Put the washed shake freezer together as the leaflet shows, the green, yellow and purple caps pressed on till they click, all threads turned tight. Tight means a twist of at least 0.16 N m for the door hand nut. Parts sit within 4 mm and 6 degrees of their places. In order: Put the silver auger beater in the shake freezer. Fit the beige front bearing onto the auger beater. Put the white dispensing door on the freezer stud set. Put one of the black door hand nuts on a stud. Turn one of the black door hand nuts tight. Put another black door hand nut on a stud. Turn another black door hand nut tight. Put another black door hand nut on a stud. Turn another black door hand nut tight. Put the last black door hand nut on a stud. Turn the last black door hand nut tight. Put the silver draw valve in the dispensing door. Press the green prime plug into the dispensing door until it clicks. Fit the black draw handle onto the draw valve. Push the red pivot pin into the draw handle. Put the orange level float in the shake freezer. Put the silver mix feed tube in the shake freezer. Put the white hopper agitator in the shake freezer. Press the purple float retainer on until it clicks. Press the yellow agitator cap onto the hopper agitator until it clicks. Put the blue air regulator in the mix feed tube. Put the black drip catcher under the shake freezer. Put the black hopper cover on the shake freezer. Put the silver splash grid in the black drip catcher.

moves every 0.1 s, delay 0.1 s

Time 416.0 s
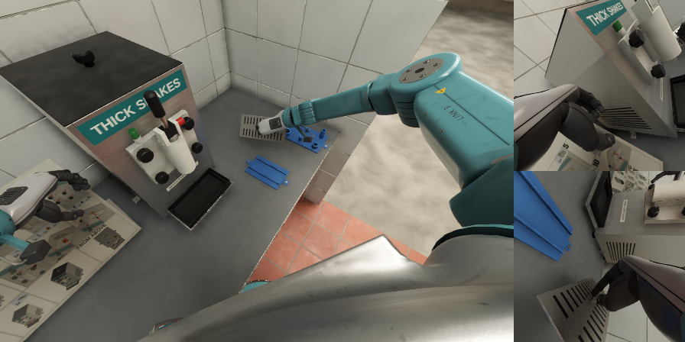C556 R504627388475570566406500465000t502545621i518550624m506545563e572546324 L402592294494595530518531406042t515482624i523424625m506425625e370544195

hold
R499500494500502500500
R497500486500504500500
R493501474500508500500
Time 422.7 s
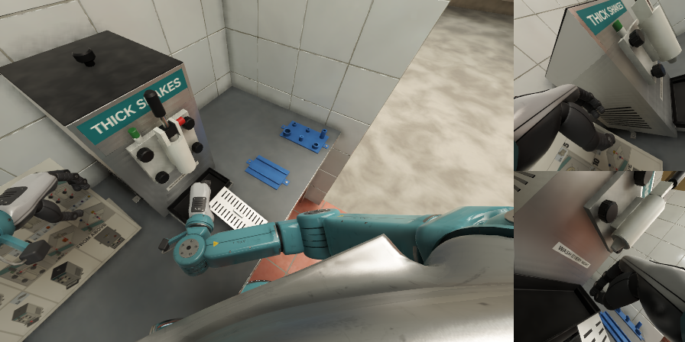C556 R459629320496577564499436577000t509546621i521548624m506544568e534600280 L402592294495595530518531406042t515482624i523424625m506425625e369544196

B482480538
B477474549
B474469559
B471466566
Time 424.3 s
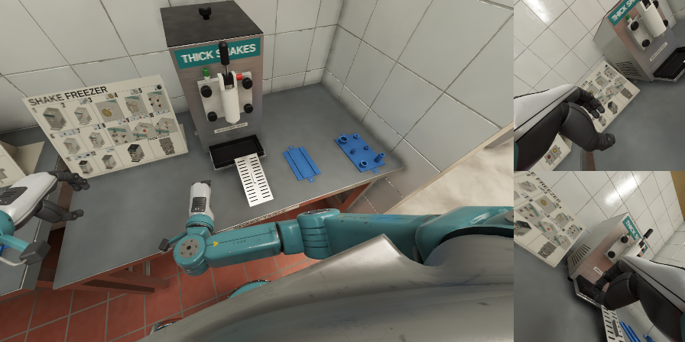C556 R459628320496577564499436577000t510546622i521549625m506544568e534600280 L402592294494595530518531407042t515482624i523424625m506425625e370544195

hold
hold
hold
R502500501500501501500
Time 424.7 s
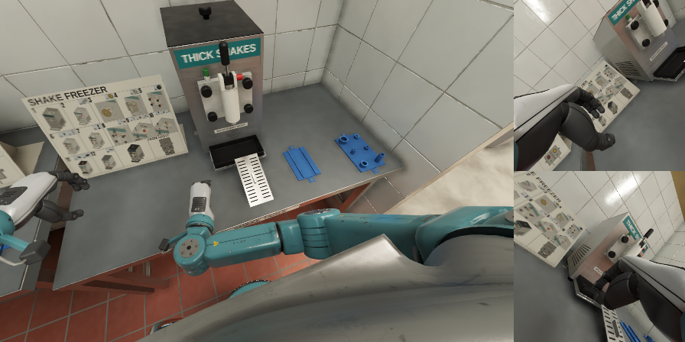C556 R459628320496577564499436577000t510546622i521550625m506544568e534600280 L402592294494595530518531406042t515482624i523424625m506425625e370544195

R505500501500503503500t502496501i501502501m500499501e501499503
R509500502499505506500t502487502i500510502m500499503e503500503
R512500503498508508500t502480502i499518502m500500505
R516500503498510511500t502481501i498518501m500500505
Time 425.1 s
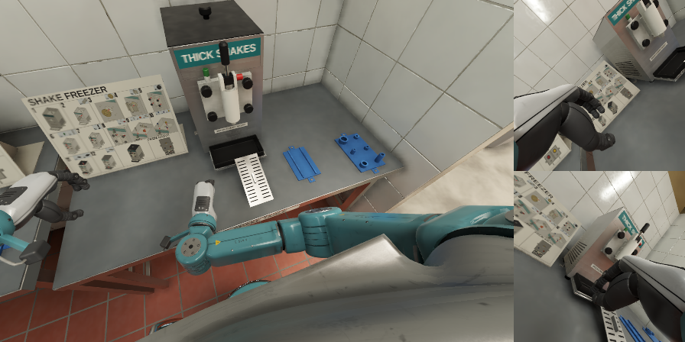C556 R463628321495578563510438578000t511535624i521558626m506543571e535600281 L402592294494595530518531406042t515482624i523424625m506425625e370544195

R519500504498512513500i497513499
R521500505498512513500i498506499
R521501504498512513500t501498500i498502499
R520501504498513513500t501499500i498500500
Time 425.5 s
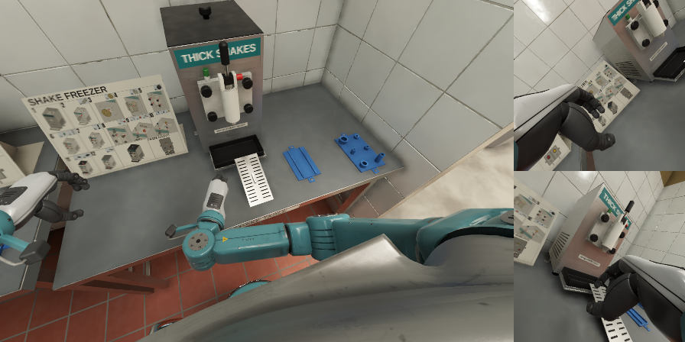C556 R471628323490578562535445576019t513523624i518571626m506543574e540603278 L402592294494595530518531406042t515482624i523424625m506425625e370544195

R520501504498513513500i498500500
R520500504498513513500t501500500i498500500
R521500504498512513500
R521500505498512513500t502500501i499500500
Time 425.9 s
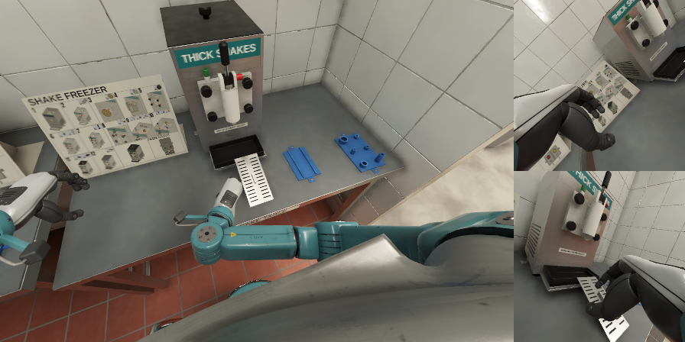C556 R480629325486578561558457569019t514523624i516570626m506543574e544605275 L402592294494595530518531406042t515482624i523424625m506425625e370544195

R521501505498513513500
R520501504498513513500
R520501504498512513500
R520501504498512513500
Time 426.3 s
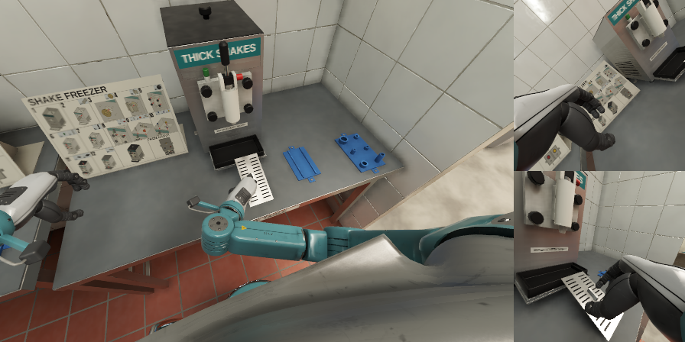C556 R488629327482577561577472558019t515523625i516571626m506543574e549606272 L402592294494595530518531406042t515482624i523424625m506425625e370544195

R520500504498513514500
R520500504498513513500
R519502505498512512500
R516506509498510511500
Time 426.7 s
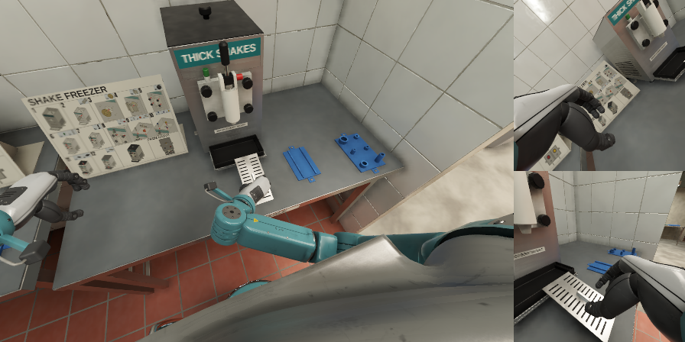C556 R497629329478575562590491543019t515523625i516571626m506543574e552608268 L402592294494595530518531406042t515482624i523424625m506425625e370544195

R511510511498509509500
R505511510499505506500e501499503
R500509508500502502500
R500505505
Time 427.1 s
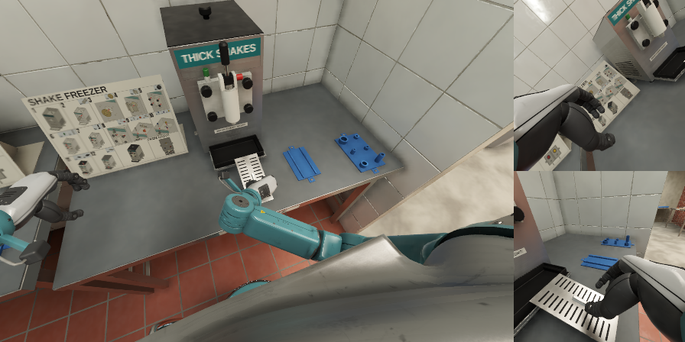C556 R499634333477574563594500535019t515523625i516571626m506543574e553607269 L402592294494595530518531406042t515482624i523424625m506425625e370544195

R499502501500500500500
R500500500
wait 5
R499500501
hold
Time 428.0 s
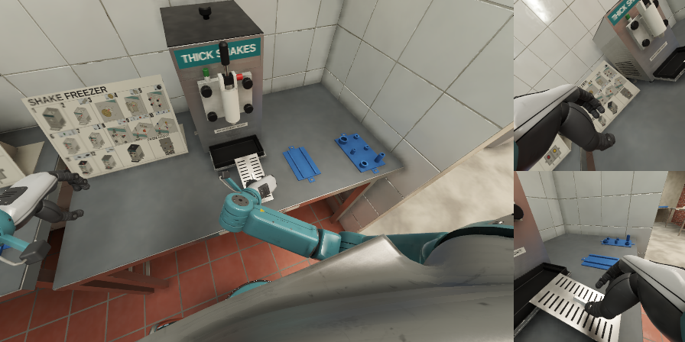C556 R499634334477574563594500535019t515523625i516571626m506543574e553607269 L402592294494595530518531406042t515482624i523424625m506425625e370544195

hold
hold
R499502502t500506500i500494500
R498506505
R496511509t500506500i500494500
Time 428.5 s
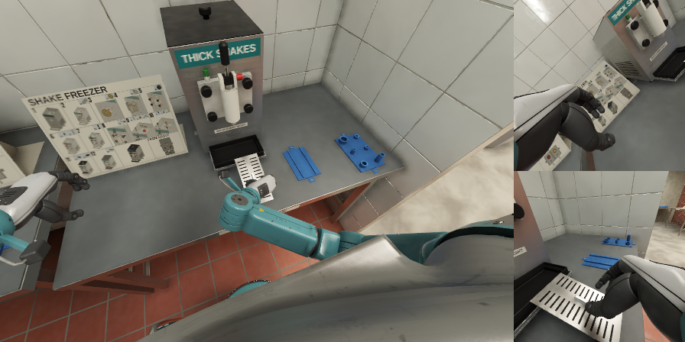C556 R499635335477574563594500535013t515527625i516567626m506543574e552607269 L402592294494595530518531406042t515482624i523424625m506425625e370544195

R496514512t500505499i500496499
R495514512t501509498i501491498m500500498
R496512511t500501500i500499500m500500501
R497510509m500500501
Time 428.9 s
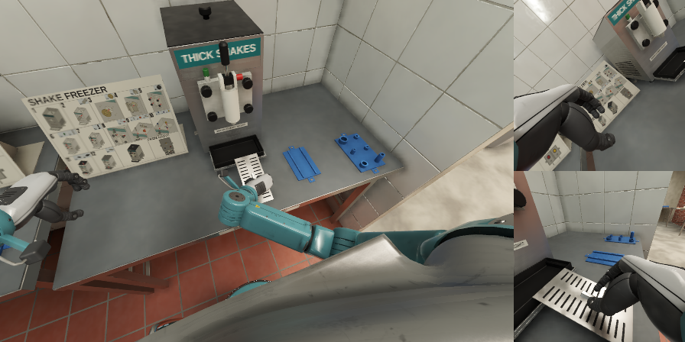C556 R497641340477574563594500535003t516534624i516560625m506543573e549607271 L402592294494595530518531406042t515482624i523424625m506425625e370544195

R498508506
R499504503
hold
hold
Rt499503500i500497500
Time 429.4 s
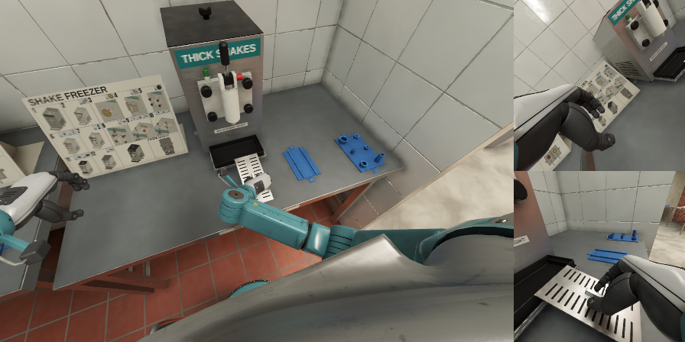C556 R496643341477574563594500535007t516532624i516563626m506543574e548606272 L402592294494595530518531407042t515482624i523424625m506425625e370544195

Rt499505500i500495500
Ri500494500
Rt499506500i500494500
Rt500506500i501494500
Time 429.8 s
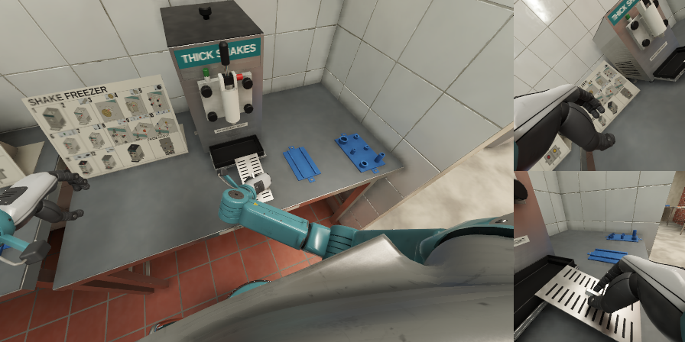C556 R496643341476574563594500535000t516536625i516558626m506543574e548606272 L402592294494595530518531406042t515482624i523424625m506425625e370544195

Ri500499500
Rt500502499i501496499
Rt500507497i502491497m500500499
Rt500511495i502486495m500500497
Rt500514495i502484494
Rm500500497
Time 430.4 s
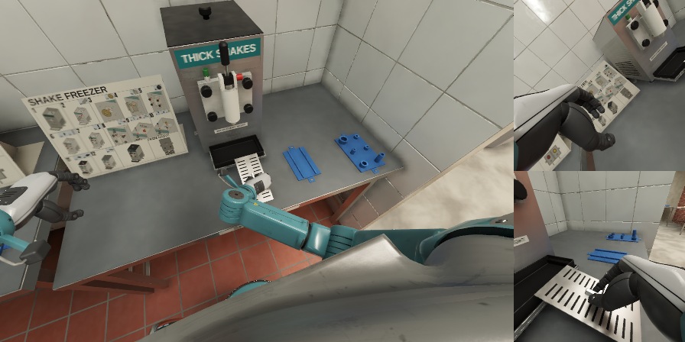C556 R496643341477574563594500535000t516538624i516556626m506543572e548606272 L402592294494595530518531406042t515482624i523424625m506425625e370544195

R499498500t500510497i502490496m500500497
R500494500t500508498i502491497m500500497
R500488500t500507498i501493498m500500497
R500484499t501508497i501492497m500500497
R501480497t502510497i501490497m500500497
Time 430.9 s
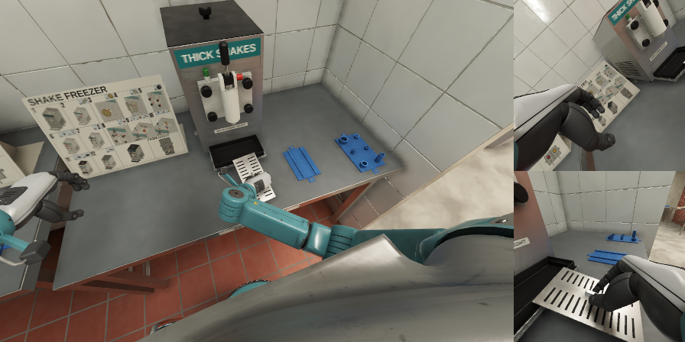C556 R496639341477574563594500535000t514538624i516556626m507544568e549606272 L402592294494595530518531406042t515482624i523424625m506425625e370544195

R501479496t503511497i502489496m500500497e503499504
R501484497t503512496i502488495m500500497
R501489499t503513496i503486495
Rt503514495m500501498
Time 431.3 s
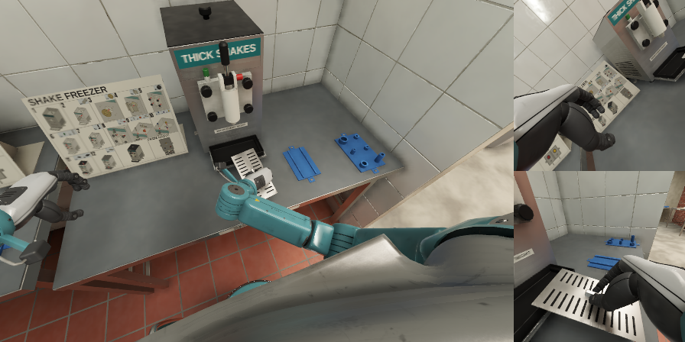C556 R496632340477574563594500535000t515538624i516556626m507544565e550606273 L402592294494595530518531406042t515482624i523424625m506425625e370544195

R500498500i502486495
hold
hold
hold
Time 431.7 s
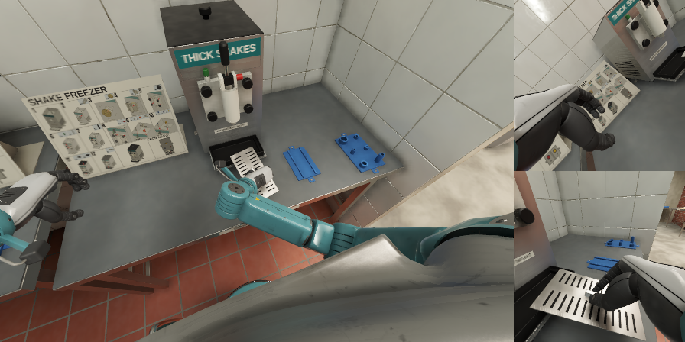C556 R497632340477574563594500535000t515538624i516556626m507545563e549606273 L402592294494595530518531406042t515482624i523424625m506425625e370544195

hold
R500499500500499500500
R499499501500498500500
R499499502500496500500
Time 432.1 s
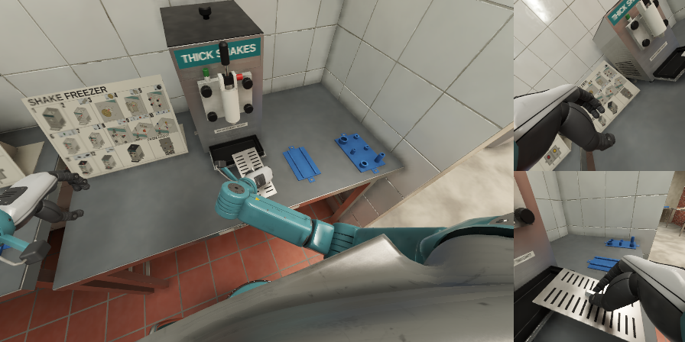C556 R496631340476574563593500536000t515538624i516556626m507545563e550606273 L402592294494595530518531406042t515482624i523424625m506425625e370544195

R498498504499494499500
R498498505499491498500
R497498507499488497500
R496499509498486497500
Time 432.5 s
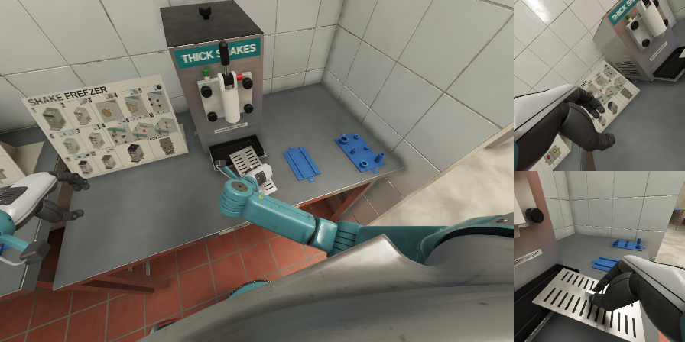C556 R495631342471576559589498546000t515538624i516556626m507545563e553606275 L402592294494595530518531406042t515482624i523424625m506425625e370544195

R495498511498484497500
R495498511498482497500e519495515
R495497512498481497500
R495497512497481496500
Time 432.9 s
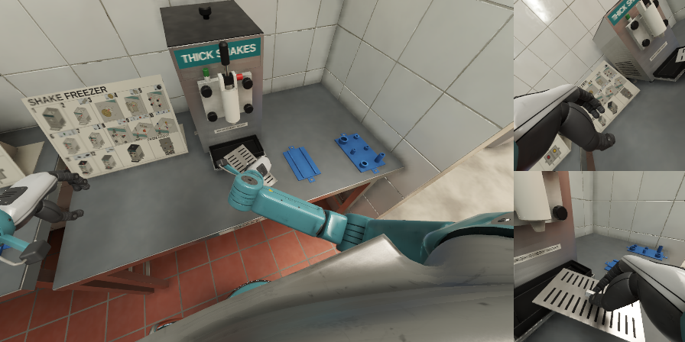C556 R493631346462579548575496566000t515538624i516556626m507545563e560603281 L402592294494595530518531406042t515482624i523424625m506425625e370544195

R494497512497481496500
R494498512498481497500
R494498513498481497500
R494497513498481497500e515486519
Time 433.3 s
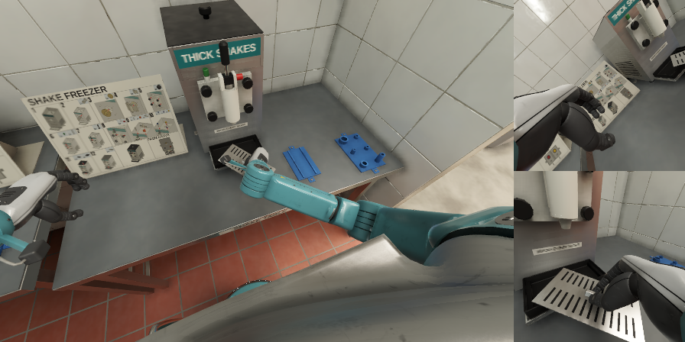C556 R490630351455583533553495584000t515538624i516556626m507545563e566600287 L402592294494595530518531407042t515482624i523424625m506425625e370544195

R494497513498481496500
R494497512497481496500
R494497512497481497500
R494497513498481497500
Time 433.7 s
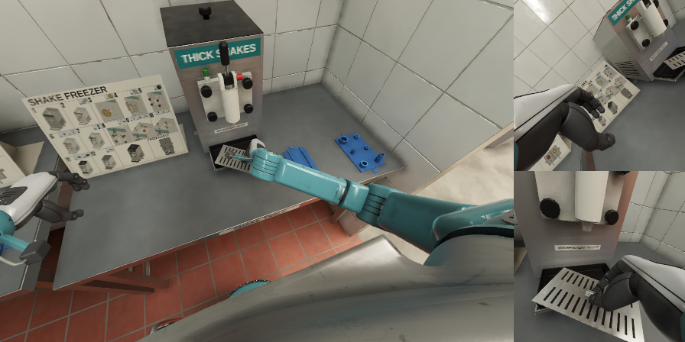C556 R487630355453586517527496596000t515538624i516556626m507545563e571594295 L402592294494595530518531406042t515482624i523424625m506425625e370544195

R494498514498481496500
R493499514497482496500
R492500515497483497500
R492500517498485498500
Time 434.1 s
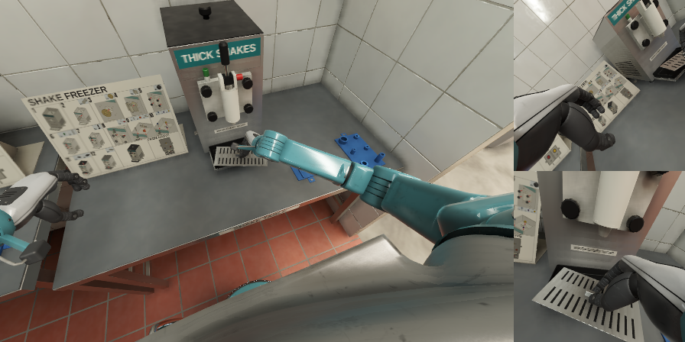C556 R484630361455589501500499600000t515538624i516556626m507545563e571587303 L402592294494595530518531406042t515482624i523424625m506425625e370544195

R493501518499489498500t504513496m500500499
R493502518499492499500e489487514
R494502515500495499500e490490511
R496501512500497500500
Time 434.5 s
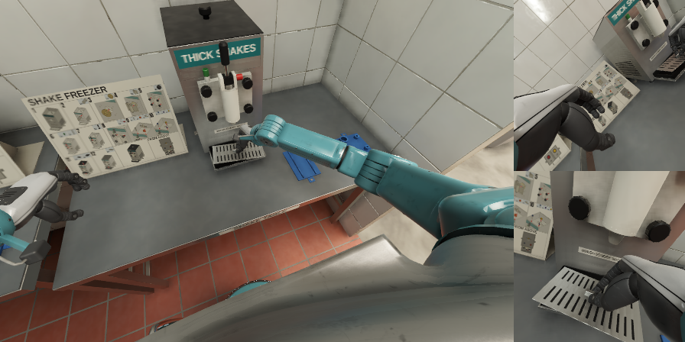C556 R481631368458590492484501599000t517538625i516556626m507545563e566582309 L402592294494595530518531406042t515482624i523424625m506425625e370544195

R497501507
R498500504
R499500502
Rt501514495
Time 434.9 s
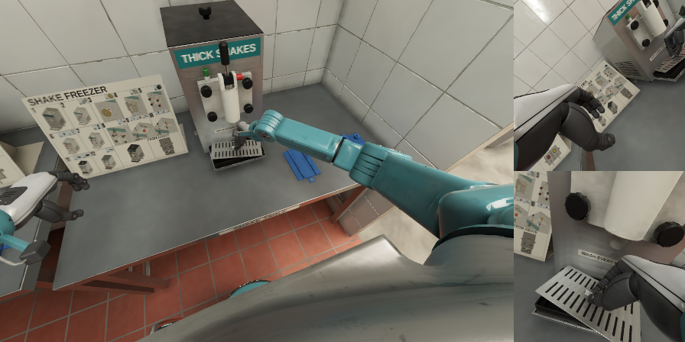C556 R479632371458590491482501598000t517538625i516556626m507545563e564581310 L402592294494595530518531406042t515482624i523424625m506425625e370544195

hold
hold
hold
R500499500501499500500
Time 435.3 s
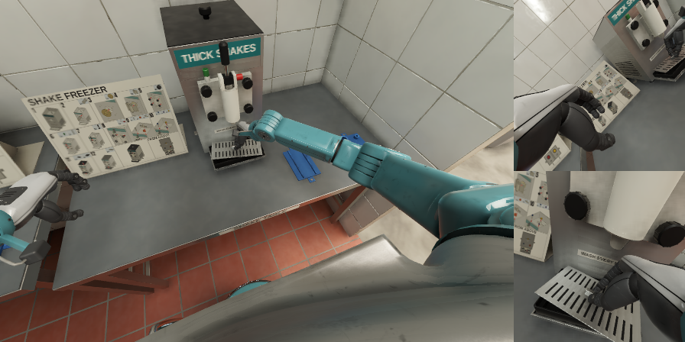C556 R479632371458590491483501598000t517538625i516556626m507545563e564581310 L402592294494595530518531406042t515482624i523424625m506425625e370544195

R500499501503497500500
R500499502504496500500
R500499502504496501500
R500499502504495501500
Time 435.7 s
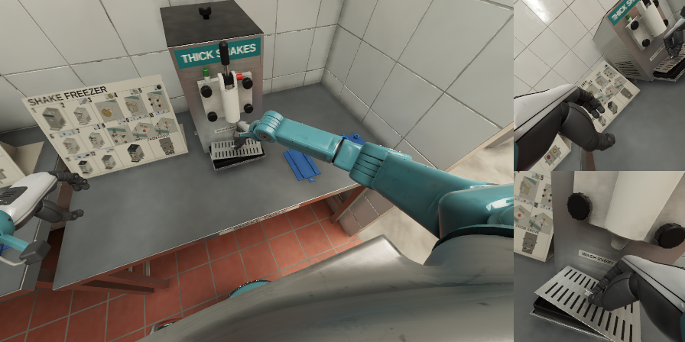C556 R479632371458591493478497598000t517538625i516556626m507545563e565581309 L402592294494595530518531406042t515482624i523424625m506425625e370544195

R500500502504495501500
R500499502505495501500
R500500502505495501500
R499500503504495501500
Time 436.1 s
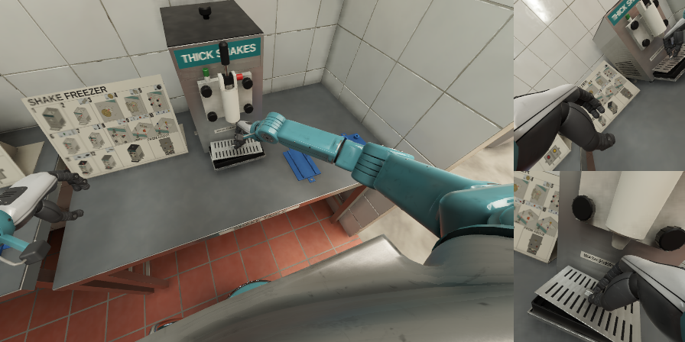C556 R479632372457590496471490595000t517538625i516556626m507545563e566581309 L402592294494595530518531406042t515482624i523424625m506425625e370544195

R499499504504495501500
R499498503505495501500
R500499503504496500500
R500500502504496500500
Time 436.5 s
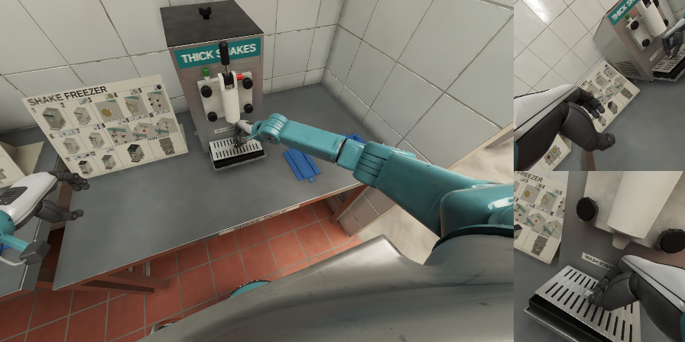C556 R478632374456590499465484592000t517538625i516556626m507545563e567580310 L402592294494595530518531406042t515482624i523424625m506425625e370544195

R499499502503496501500
hold
R500499501
hold
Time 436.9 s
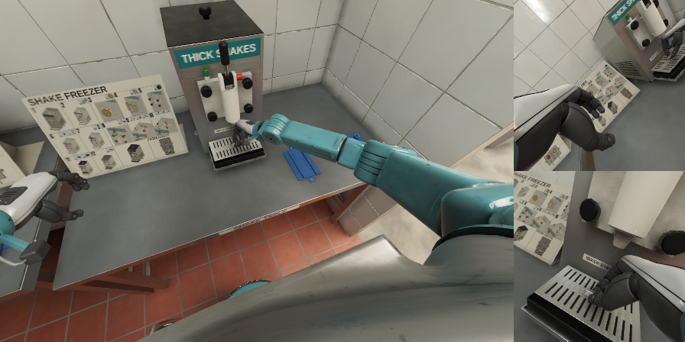C556 R478632375456590500461481590000t517538625i516556626m507545563e567580310 L402592294494595530518531406042t515482624i523424625m506425625e370544195

hold
hold
R500503499
R500506498501501500500
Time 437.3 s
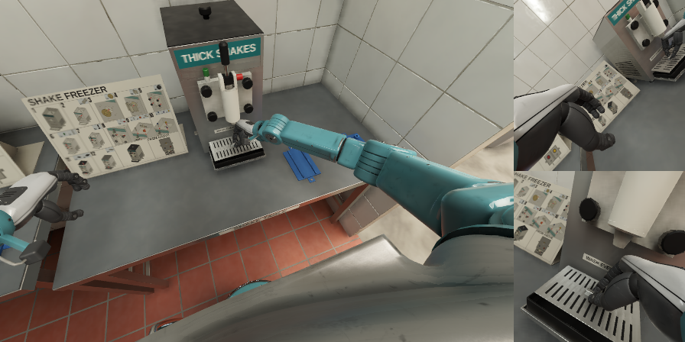C556 R478632375456590500461481590000t517538625i516556626m507545563e567580310 L402592294494595530518531406042t515482624i523424625m506425625e370544195

R500508498
R500507498
R501505498
R501503498t500513495
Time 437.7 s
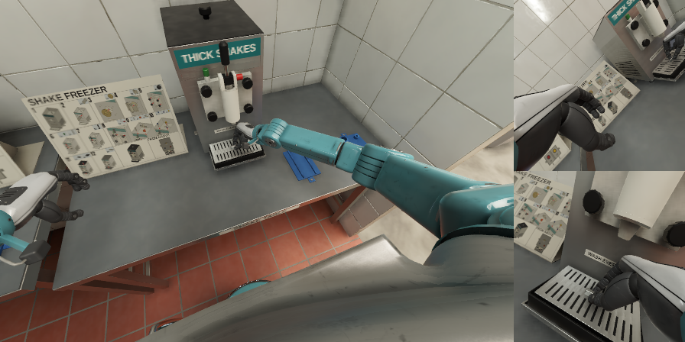C556 R478635374456590501462480590000t517538625i516556626m507545563e566582309 L402592294494595530518531406042t515482624i523424625m506425625e370544195

R501501498499500500500
R501500498497500499500
R501500499496500499500
R500501500496500499500
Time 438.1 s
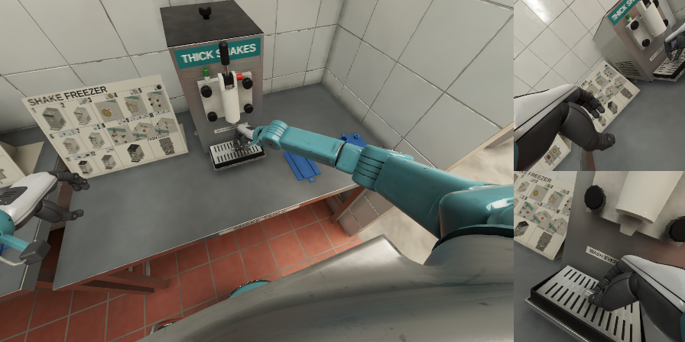C556 R479636373456590499462483591000t516538624i516556626m507545563e566581309 L402592294494595530518531406042t515482624i523424625m506425625e370544195

R500501501496500498500
R499500502496500498500
R499500502496500498500
R500501501496500499500
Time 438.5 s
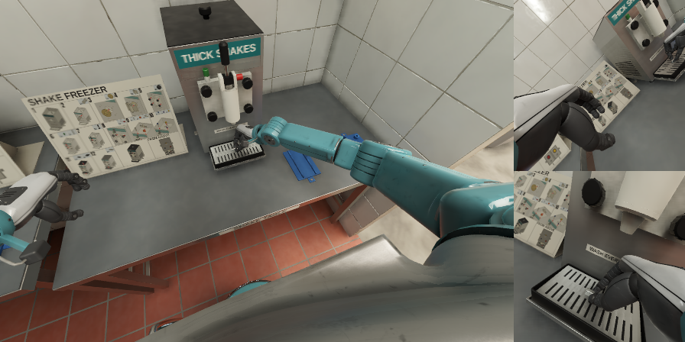C556 R478637374459591493461489592000t516538624i516556626m507545563e564579311 L402592294494595530518531406042t515482624i523424625m506425625e370544195

R500502501497500499500
R500501502498500499500
R499500501
R500500500499500500500
